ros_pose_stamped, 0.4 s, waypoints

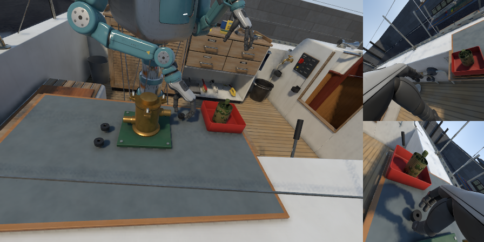R 405 -185 54, 0 -1 -100, 97 23 0, 35, tips 15 22 124, 23 72 125, 6 72 125. L 369 179 285, 0 0 -100, -100 0 0, 96, tips 15 12 123, 21 -106 124, 4 -106 125. Base. Camera 720 -654 464, -43 65 -63, 73 66 19
right_pose: {position: {x: 0.4055, y: -0.1854, z: 0.0544}, orientation: {x: 0.621, y: 0.784, z: -0.003, w: 0.003}}
right_gripper: {position: 0.0351}
right_thumb: {thumb_x: 0.0150, thumb_y: 0.0217, thumb_z: 0.1242}
right_index: {index_x: 0.0233, index_y: 0.0722, index_z: 0.1250}
right_middle: {middle_x: 0.0064, middle_y: 0.0715, middle_z: 0.1254}
left_pose: {position: {x: 0.3686, y: 0.1790, z: 0.2846}, orientation: {x: 0.707, y: -0.707, z: 0.000, w: 0.000}}
left_gripper: {position: 0.0960}
left_thumb: {thumb_x: 0.0151, thumb_y: 0.0120, thumb_z: 0.1231}
left_index: {index_x: 0.0212, index_y: -0.1057, index_z: 0.1242}
left_middle: {middle_x: 0.0041, middle_y: -0.1062, middle_z: 0.1253}
base: {forward: 0.0000, left: 0.0000, turn_left: 0.000}

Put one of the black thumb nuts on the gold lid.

right_pose: {position: {x: 0.4055, y: -0.1856, z: 0.0417}, orientation: {x: 0.620, y: 0.784, z: -0.002, w: 0.003}}
right_gripper: {position: 0.0232}
right_thumb: {thumb_x: 0.0149, thumb_y: 0.0273, thumb_z: 0.1242}
right_index: {index_x: 0.0237, index_y: 0.0653, index_z: 0.1251}
right_middle: {middle_x: 0.0064, middle_y: 0.0635, middle_z: 0.1253}
left_pose: {position: {x: 0.3686, y: 0.1790, z: 0.2847}, orientation: {x: 0.707, y: -0.707, z: 0.000, w: 0.000}}
base: {forward: -0.0001, left: 0.0000, turn_left: 0.000}
